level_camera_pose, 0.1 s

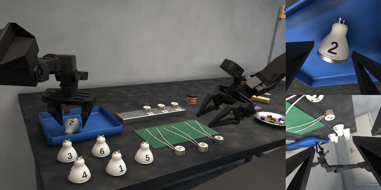R 187 243 624, -82 54 -20, 25 1 -97, 66. L -196 313 697, 3 96 26, -99 -1 12, 66. Camera 347, 2 29 96, 100 -6 0
R547561406418554480525501403066 L451578424503596526401499512066

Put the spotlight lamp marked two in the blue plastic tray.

hold
